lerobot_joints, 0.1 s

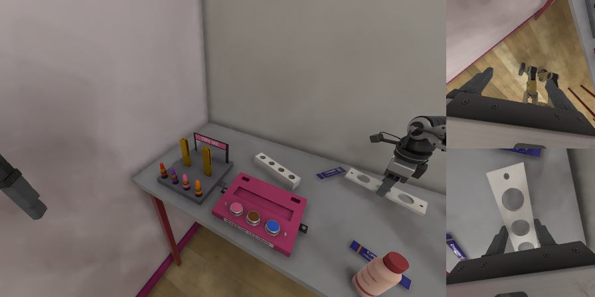R joints 71 69 -81 62 -92 79 -43, 448 -550 57, 0 0 -100, 59 -81 1, 54. L joints 120 78 -100 126 -74 102 -126, 320 310 253, 0 0 -100, 8 -100 0, 110. Torso joints 405. Base. Camera 126 -11 493, 79 -9 -60, -12 -99 0
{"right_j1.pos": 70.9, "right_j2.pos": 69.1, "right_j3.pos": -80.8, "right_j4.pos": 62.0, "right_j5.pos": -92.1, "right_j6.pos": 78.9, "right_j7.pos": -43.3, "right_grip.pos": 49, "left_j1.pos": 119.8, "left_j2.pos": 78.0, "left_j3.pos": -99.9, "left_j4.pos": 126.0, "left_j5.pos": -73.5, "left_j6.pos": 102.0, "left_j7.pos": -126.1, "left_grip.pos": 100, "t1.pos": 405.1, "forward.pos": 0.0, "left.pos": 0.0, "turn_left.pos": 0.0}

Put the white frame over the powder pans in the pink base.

{"right_j1.pos": 72.5, "right_j2.pos": 71.4, "right_j3.pos": -82.3, "right_j4.pos": 75.1, "right_j5.pos": -92.7, "right_j6.pos": 80.2, "right_j7.pos": -33.9, "right_grip.pos": 40, "left_j1.pos": 119.9, "left_j2.pos": 78.0, "left_j3.pos": -99.7, "left_j4.pos": 125.9, "left_j5.pos": -73.4, "left_j6.pos": 102.2, "left_j7.pos": -126.1, "left_grip.pos": 100, "t1.pos": 404.1, "forward.pos": -0.1, "left.pos": 0.0, "turn_left.pos": 0.0}
